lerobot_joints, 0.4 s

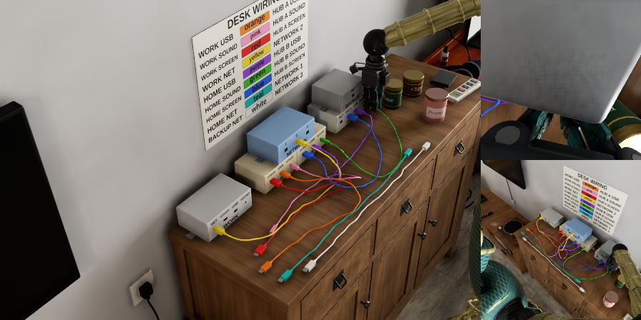R joints 134 49 37 106 -67 -68 40, 713 -340 52, -1 0 -100, 0 -100 0, 10. Torso joints 560. Camera -136 1241 1211, 54 -57 -62, -76 -65 -6
{"j1.pos": 133.7, "j2.pos": 49.0, "j3.pos": 36.7, "j4.pos": 106.3, "j5.pos": -66.6, "j6.pos": -68.0, "j7.pos": 39.5, "grip.pos": 9, "t1.pos": 560.2}

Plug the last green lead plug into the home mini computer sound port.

{"j1.pos": 132.5, "j2.pos": 48.6, "j3.pos": 37.7, "j4.pos": 104.9, "j5.pos": -66.8, "j6.pos": -67.9, "j7.pos": 39.1, "grip.pos": 0, "t1.pos": 560.6}
